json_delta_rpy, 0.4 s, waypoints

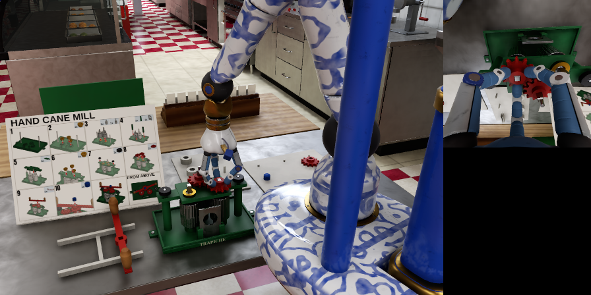R 339 141 153, 1 -1 -100, 75 67 0, 27, tips 0 -21 146, 19 11 146, -19 11 146. Base. Camera -417 630 689, 75 -49 -44, -55 -83 -1

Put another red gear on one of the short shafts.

{"arm": {"position": {"x": -0.1, "y": -0.1, "z": 0.1}, "grip": 0.25, "thumb": {"thumb_x": 0.0, "thumb_y": -5.5, "thumb_z": -0.1}, "index": {"index_x": 4.6, "index_y": 2.7, "index_z": -0.1}, "middle": {"middle_x": -4.1, "middle_y": 2.8, "middle_z": -0.1}}, "base": {"forward": 0.1, "left": 0.1, "turn_left": 0.0}}
